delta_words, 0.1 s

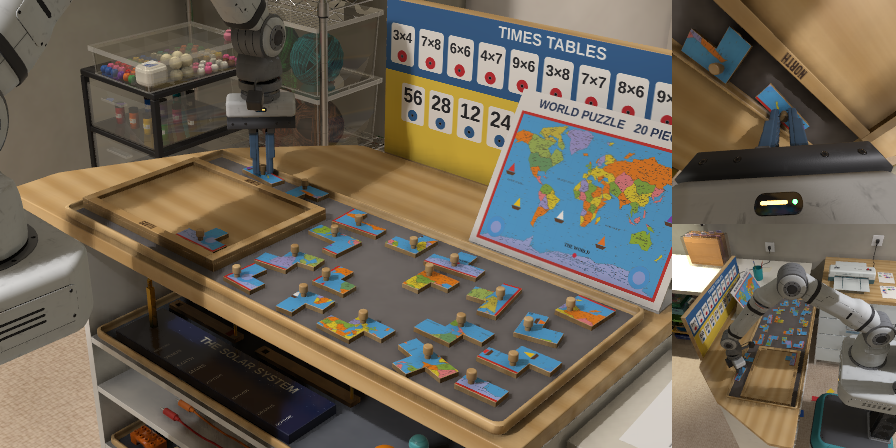R -125 639 1531, 0 100 0, -100 0 -7, 11. Base. Camera 667, 0 44 90, 100 0 0

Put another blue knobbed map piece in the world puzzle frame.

R left 1 near 1 close 5 B500500500
